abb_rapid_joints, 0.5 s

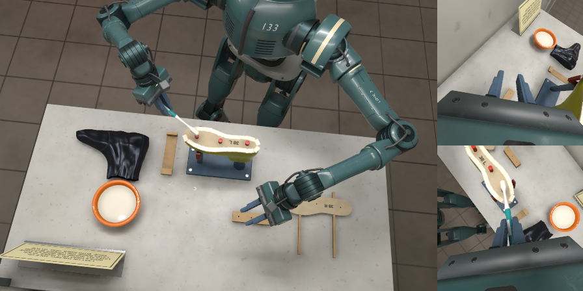R joints 69 34 -49 107 -91 97 -29, 440 -72 308, 4 45 -89, 99 9 9, 12. L joints 70 71 -68 102 -89 51 -8, 551 302 262, 57 -41 -71, -58 -81 1, 28. Torso joints 445. Base. Camera 797 325 1346, -32 -18 -93, -58 81 4
T_ROB_R: MoveAbsJ [69.1,33.7,-48.9,107.3,-90.7,96.7,-28.8], vmax, fine, tool0;
T_ROB_R: g_MoveTo 11.6;
T_ROB_L: MoveAbsJ [70.2,71.2,-67.6,101.9,-89.2,50.7,-8.2], vmax, fine, tool0;
T_ROB_L: g_MoveTo 27.9;
Set_torso [444.9];
Set_base [0.0,0.0,0.0];

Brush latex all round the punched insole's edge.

T_ROB_R: MoveAbsJ [65.9,34.0,-48.8,108.2,-87.1,96.3,-38.5], vmax, fine, tool0;
T_ROB_R: g_MoveTo 0.0;
Set_base [-0.2,0.1,0.0];
